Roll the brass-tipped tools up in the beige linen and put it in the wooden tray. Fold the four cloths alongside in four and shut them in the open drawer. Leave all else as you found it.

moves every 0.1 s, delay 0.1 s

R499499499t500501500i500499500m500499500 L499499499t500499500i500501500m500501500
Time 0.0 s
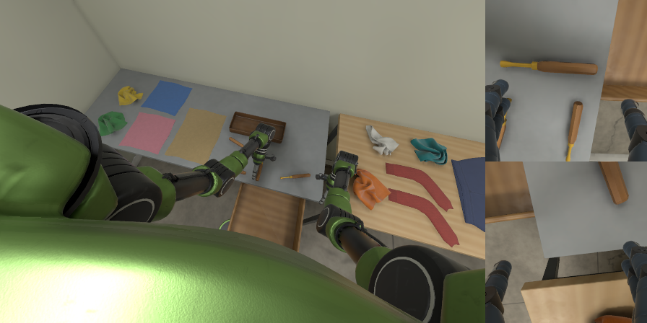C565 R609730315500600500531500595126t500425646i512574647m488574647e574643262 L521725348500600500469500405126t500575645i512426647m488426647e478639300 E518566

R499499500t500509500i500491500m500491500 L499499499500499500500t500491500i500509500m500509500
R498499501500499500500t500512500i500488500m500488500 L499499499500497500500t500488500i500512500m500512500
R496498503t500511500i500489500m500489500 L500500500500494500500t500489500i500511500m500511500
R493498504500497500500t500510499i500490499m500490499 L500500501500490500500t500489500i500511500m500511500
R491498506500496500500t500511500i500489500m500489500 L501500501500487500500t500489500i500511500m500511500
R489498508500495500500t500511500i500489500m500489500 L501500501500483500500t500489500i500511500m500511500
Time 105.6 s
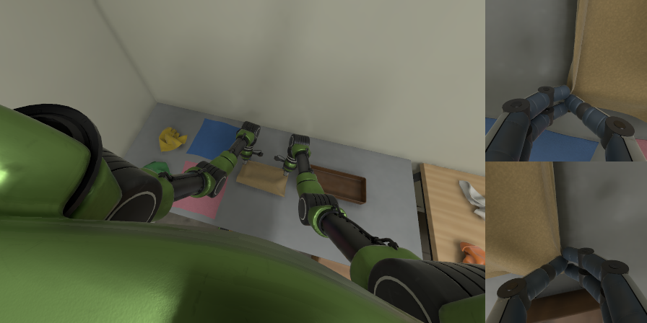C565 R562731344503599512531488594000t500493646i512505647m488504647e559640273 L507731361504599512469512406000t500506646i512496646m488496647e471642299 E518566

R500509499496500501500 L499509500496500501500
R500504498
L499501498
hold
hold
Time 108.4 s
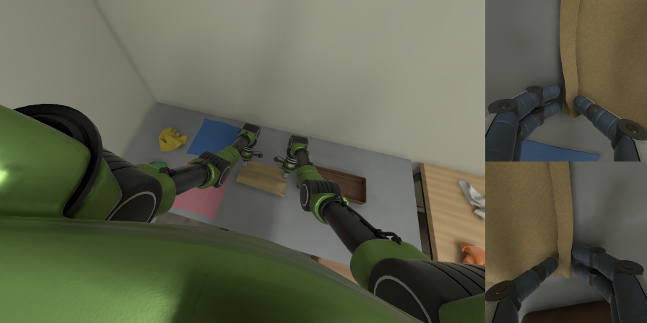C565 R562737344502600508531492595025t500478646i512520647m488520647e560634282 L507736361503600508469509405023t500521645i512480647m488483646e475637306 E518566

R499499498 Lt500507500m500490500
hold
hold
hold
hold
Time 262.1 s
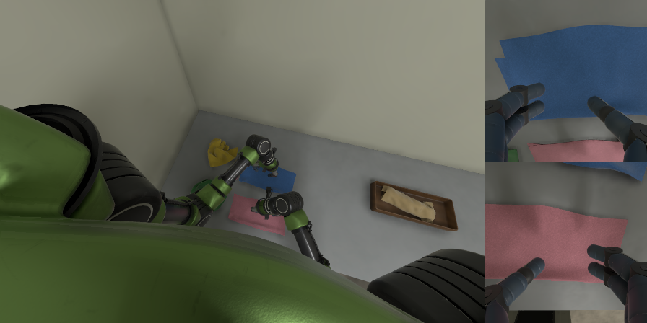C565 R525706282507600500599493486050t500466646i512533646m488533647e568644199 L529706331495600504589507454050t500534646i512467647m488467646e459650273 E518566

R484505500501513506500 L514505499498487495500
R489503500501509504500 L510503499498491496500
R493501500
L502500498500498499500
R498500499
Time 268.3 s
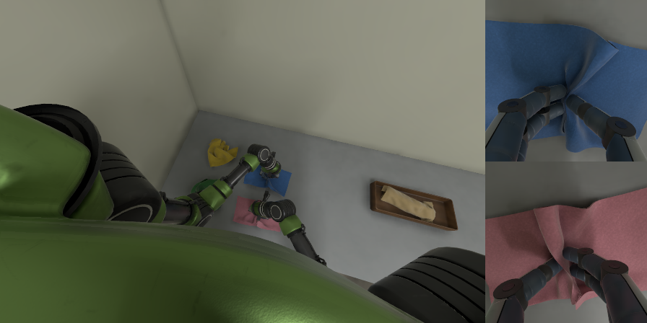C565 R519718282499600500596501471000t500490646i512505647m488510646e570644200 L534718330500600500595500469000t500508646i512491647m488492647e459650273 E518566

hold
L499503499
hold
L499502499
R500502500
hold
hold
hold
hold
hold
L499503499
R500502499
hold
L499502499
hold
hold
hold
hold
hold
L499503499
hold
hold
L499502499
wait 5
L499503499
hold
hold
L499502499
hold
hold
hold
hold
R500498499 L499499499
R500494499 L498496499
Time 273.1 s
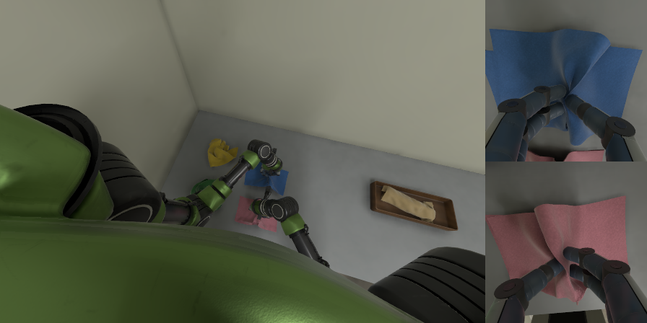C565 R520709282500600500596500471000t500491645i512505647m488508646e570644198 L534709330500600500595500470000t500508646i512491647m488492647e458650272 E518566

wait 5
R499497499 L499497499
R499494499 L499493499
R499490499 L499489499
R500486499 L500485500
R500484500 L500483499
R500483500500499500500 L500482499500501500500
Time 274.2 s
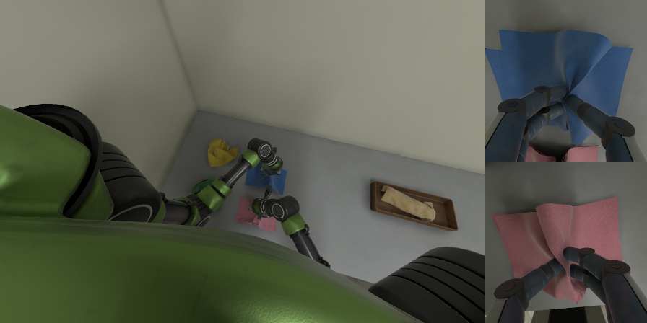C565 R520706282500600500596500471000t500491645i512505647m488508646e570644198 L534706330500600500595500470000t500508646i512491647m488492647e458650272 E518566

R499483500 L500482499
R499483500 L500483500
R499485499 L500485500
R499488499 L499488500
L499492499
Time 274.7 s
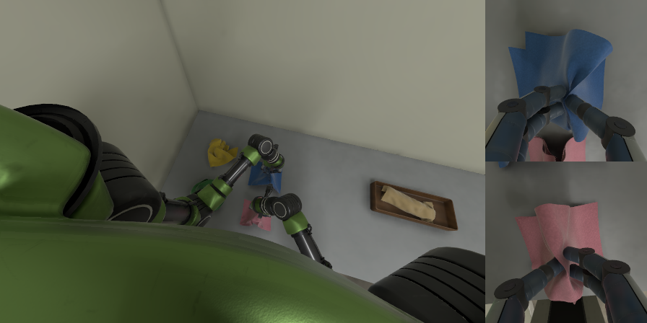C565 R520699282500600500596500471000t500491645i512505647m488508646e570644198 L534699330500600500595500469000t500508646i512491647m488492647e459650272 E518566

hold
hold
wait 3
R500497499 L500497499
R500491499e500491499 L500491499e501491501
R500482499e500482499 L500482499e501482501
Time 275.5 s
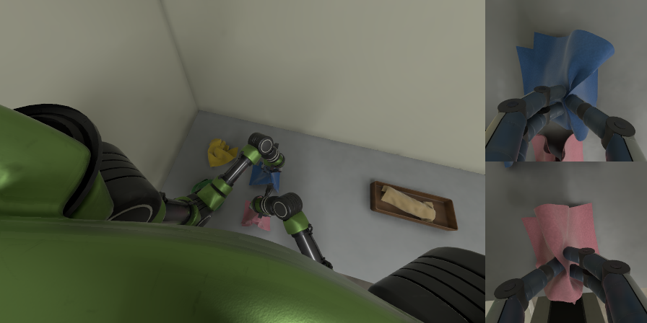C565 R520697282500600500596500472000t500491645i512505647m488508646e570643198 L534697330500600500595500469000t500507646i512491647m488492647e459650273 E518566

R499473499e500475499 L500473500e501475501
R499469499e500473500 L499468499e501473501
R499468499e500473500 L499468499e501473501
R499470499e500473500 L499470499e501473501
R499471500e500473500 L499472499e501473501
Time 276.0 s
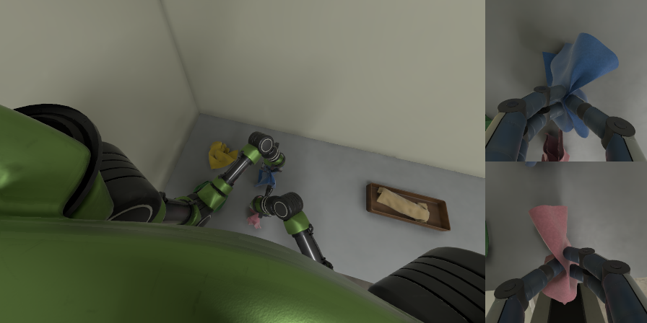C565 R520696282500600500596500471000t500491645i512505647m488508646e570644198 L534696330500600500595500469000t500507646i512491647m488492647e459650273 E518566

R499473500e500473499 L499473499e501473501
R500475499e500473499 L500475499e501473501
R500481499e501473499 L500480499e500474500
R500488499 L499488499500500500500
L499494499
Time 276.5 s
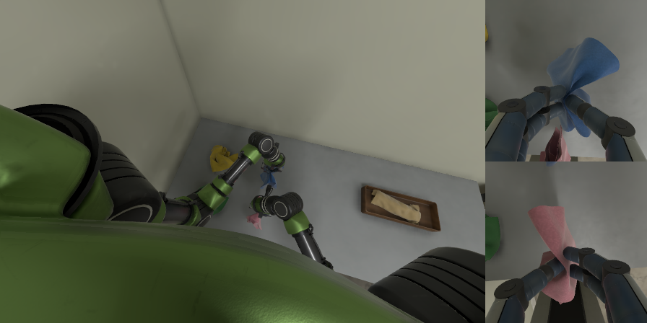C565 R520697282500600500596500471000t500491645i512505647m488508646e570644198 L535697330500600500595500469000t500507646i512491647m488492647e459650273 E518566

R499498499
hold
hold
hold
hold
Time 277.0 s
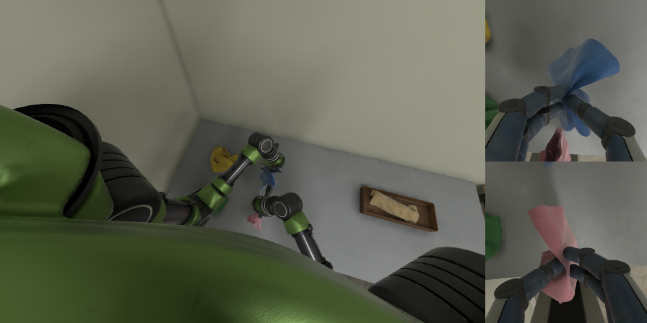C565 R520697282500600500596500472000t500491645i512505647m488508646e570644198 L534697330500600500595500469000t500507646i512491647m488492647e459650273 E518566

hold
hold
hold
hold
hold
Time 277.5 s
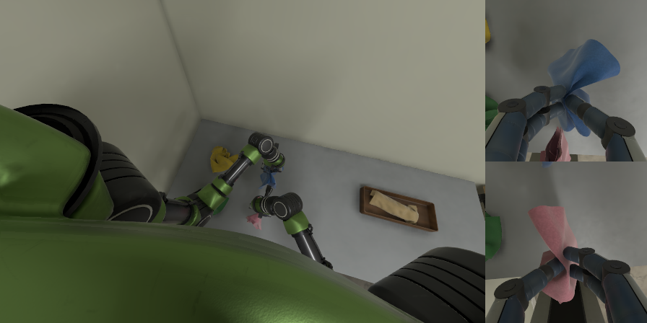C565 R520697282500600500596500471000t500491645i512505647m488508646e570644198 L534697330500600500595500469000t500507646i512491647m488492647e459650273 E518566

hold
hold
hold
hold
hold
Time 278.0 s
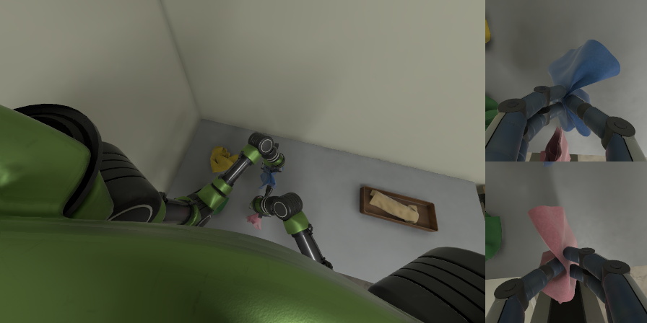C565 R520697282500600500596500471000t500491645i512505647m488508646e570644198 L534697330500600500595500469000t500507646i512491647m488492647e459650273 E518566

hold
hold
hold
hold
hold
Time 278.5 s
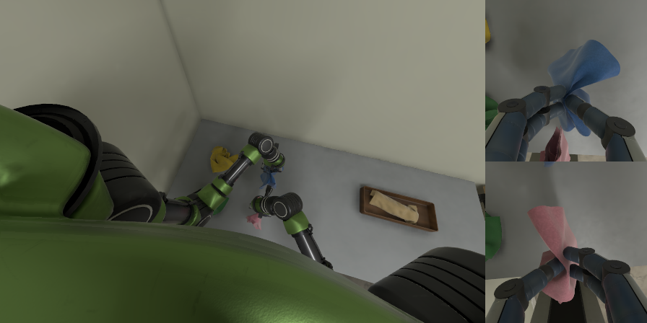C565 R520697282500600500596500471000t500491645i512505647m488508646e570644198 L534697330500600500595500469000t500507646i512491647m488492647e459650273 E518566

B498497500
B495492500
B490487500
B486481500
B482474500
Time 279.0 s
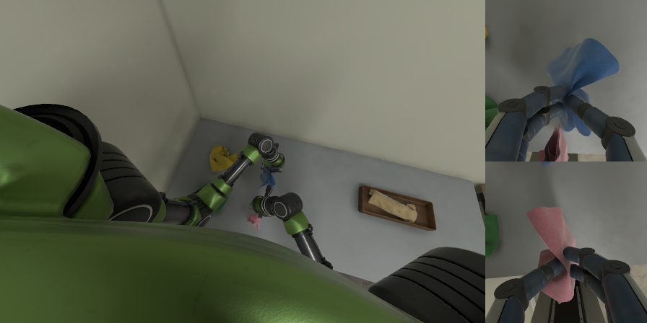C565 R520697281500600499596499471000t500491645i512505647m488508646e571644196 L535698329500600500595500469000t500507646i512491647m488492647e460650271 E518566

B478469500
B475464500
B472460500
B469456500
B466452500
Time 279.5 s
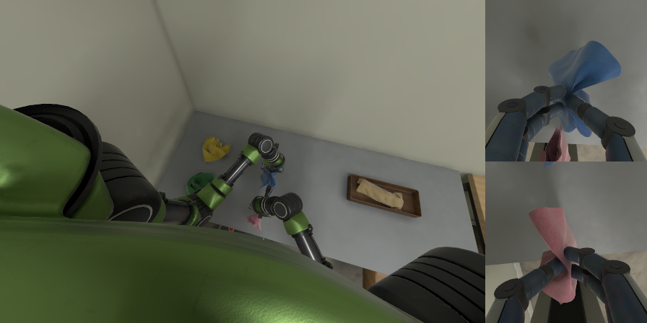C565 R520697282500600500596500471000t500491645i512505647m488508646e571644197 L535697330500600500595500469000t500507646i512491647m488492647e459650272 E518566

R500500498501500500500 B464448500
B462446500
B460444500
B459442500
B459441499
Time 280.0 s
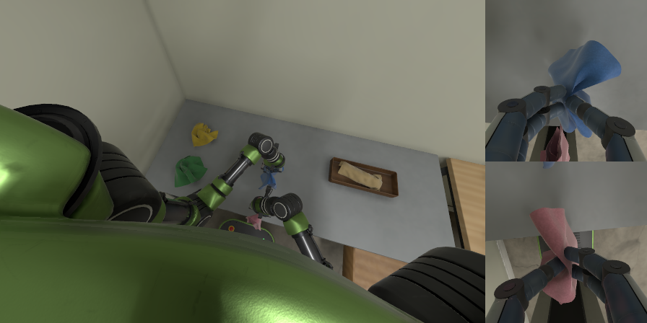C565 R520698282500600500596500472000t500491645i512505647m488508646e571644197 L534697330500600500595500469000t500507646i512491647m488492647e459650272 E518566

R500499500 B459441499
B459442500
B459442500
B460444500
B462446500
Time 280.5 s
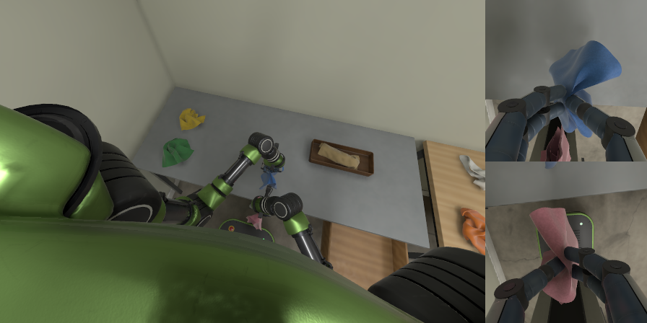C565 R520697282500600500596500471000t500491645i512505647m488508646e570644198 L534697330500600500595500469000t500507646i512491647m488492647e459650273 E518566

B464449500
B466452500
B469455500
B472459500
B475465500
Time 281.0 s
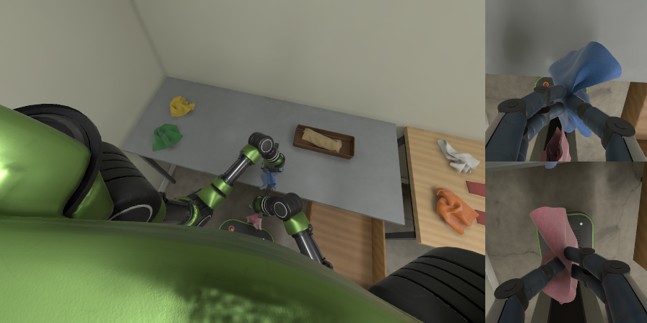C565 R519697283500600500596500471000t500491645i512505647m488508646e570644198 L534697330500600500595500469000t500507646i512491647m488492647e459650273 E518566

B478470500
B482475500
B486480500
B490486500
B495492500
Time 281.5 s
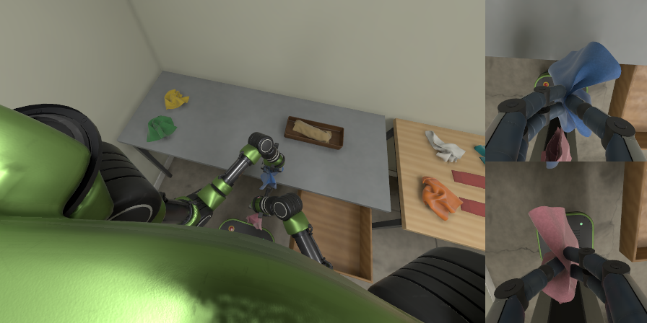C565 R519697283500600501596500472000t500491645i512505647m488508646e570644199 L534697330500600500595500469000t500507646i512491647m488492647e458650274 E518566

B498496500
B499494500
B499487500
B498478500
B497469500
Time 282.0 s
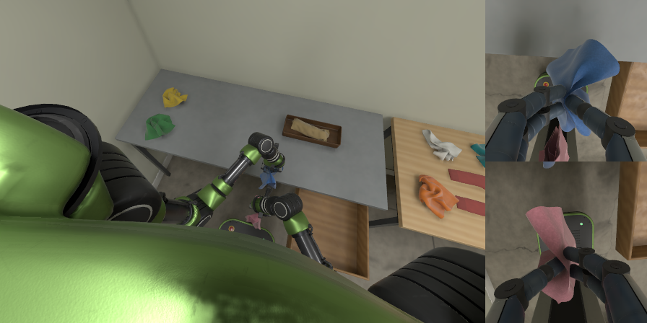C565 R520697282501600500596499471000t500491645i512505647m488508646e572644197 L535697329500600500595500469000t500507646i512491647m488492647e461650272 E518566

B496461500
B495455499
B494450499
B494445500
B494441500
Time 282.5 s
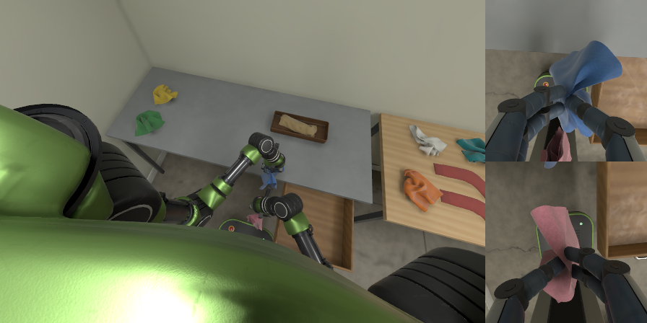C565 R520697282500600500596500471000t500491645i512505647m488508646e570644198 L535697330500600500595500469000t500507646i512491647m488492647e459650273 E518566

B494438500
B494436500
B494435500
B493435500
B493437500
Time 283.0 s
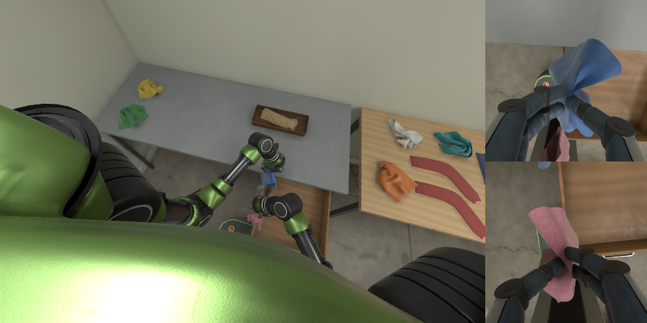C565 R520697282500600500596500472000t500491645i512505647m488508646e570644198 L534697330500600500595500469000t500507646i512491647m488492647e459650273 E518566

B494440499
B494443499
B494448500
B495453500
B496460500
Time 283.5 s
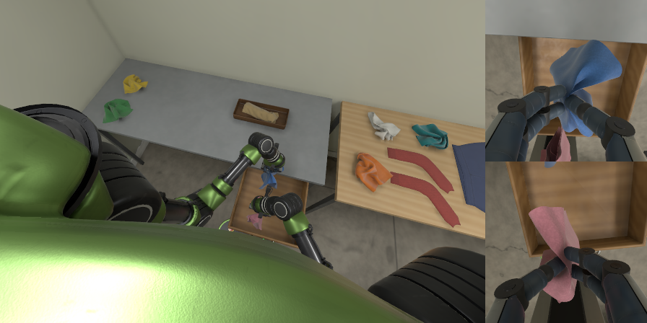C565 R519697282500600500596500471000t500491645i512505647m488508646e570644198 L534697330500600500595500469000t500507646i512491647m488492647e458650273 E518566

B497467500
B497474500
B498482500
B499491500
hold
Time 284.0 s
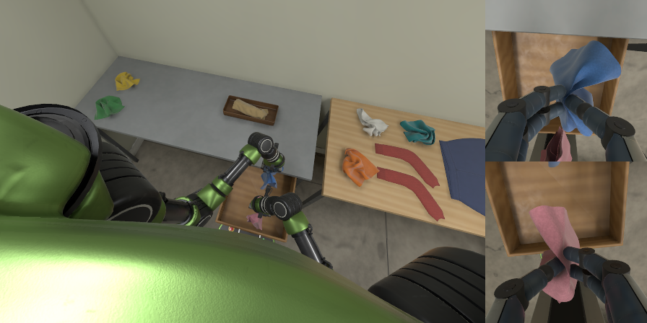C565 R519697283500600500596500472000t500491645i512505647m488508646e569644198 L534697330500600500595500469000t500507646i512491647m488492647e457650273 E518566

R497500500
hold
hold
hold
hold
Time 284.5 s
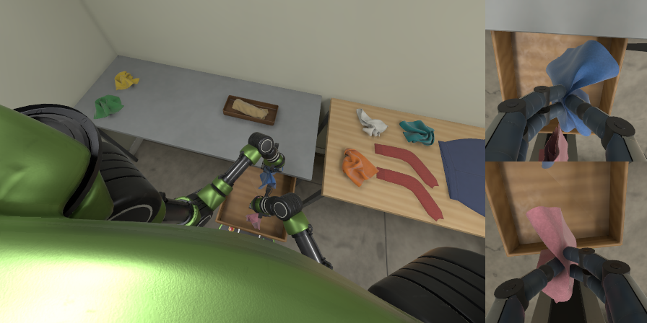C565 R520698282500600500596500471000t500491645i512505647m488508646e571644197 L535697330500600500595500469000t500507646i512491647m488492647e460650272 E518566

hold
hold
hold
hold
hold
